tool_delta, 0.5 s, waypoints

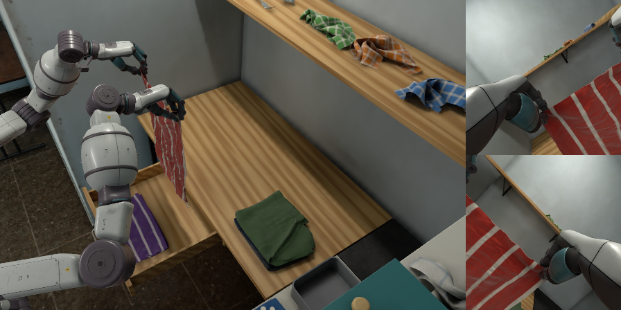R -168 807 977, 53 84 12, 67 -51 54, 0, tips 18 53 153, 30 64 155, 7 64 156. L -326 803 1228, 46 86 21, -79 51 -34, 0, tips 22 -54 151, 31 -69 154, 6 -64 152. Base. Camera 2212, 2 71 70, 100 -2 0

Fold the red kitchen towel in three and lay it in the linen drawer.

R505488522499500500500t507531486i499478490m500487493 L500512522501500500500t503478490i498517493m501504498 B500500500
